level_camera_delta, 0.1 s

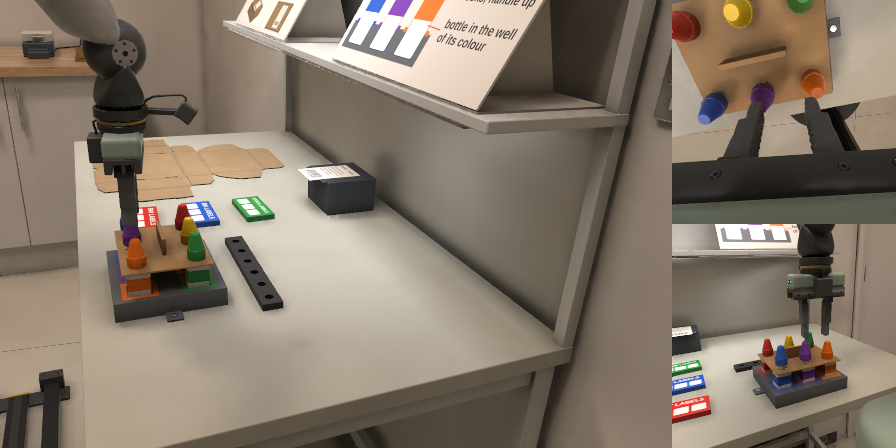R -279 324 780, 0 100 0, 26 0 -96, 37. Base. Camera 465, 2 39 92, 100 -5 0

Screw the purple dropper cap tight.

R495500511500444500500
